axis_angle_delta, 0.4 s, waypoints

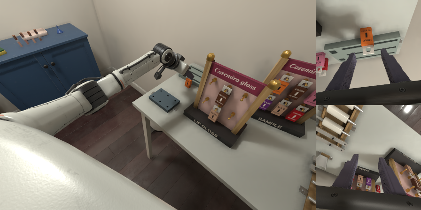R 407 -283 310, 27 3 -96, -13 99 0, 46. L 751 188 106, 66 -25 -71, 35 94 0, 58. Base. Head 28 49. Camera 138 36 558, 58 31 -75, 47 -88 0

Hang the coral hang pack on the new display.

right position: -0.2 -0.6 0.4; rotation: 0.02 0.82 0.58 1.1
left position: 0.0 0.0 -0.1; rotation: 0.30 0.80 0.53 0.1
base: 0.0 0.0 0.0
